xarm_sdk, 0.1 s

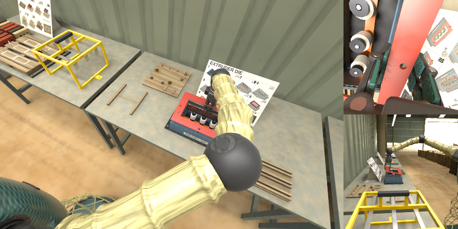R 884 -528 147, 13 -1 -99, 99 -11 13, 42. Base. Camera 252 -478 863, 55 15 -82, 34 -94 5
arm.set_servo_cartesian([884.3, -528.3, 146.8, 172.4, -0.1, 83.7])
arm.set_gripper_position(322)
base.move(0.0, 0.0, 0.0)

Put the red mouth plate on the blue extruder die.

arm.set_servo_cartesian([885.8, -528.2, 142.0, 172.7, 0.1, 83.7])
arm.set_gripper_position(243)
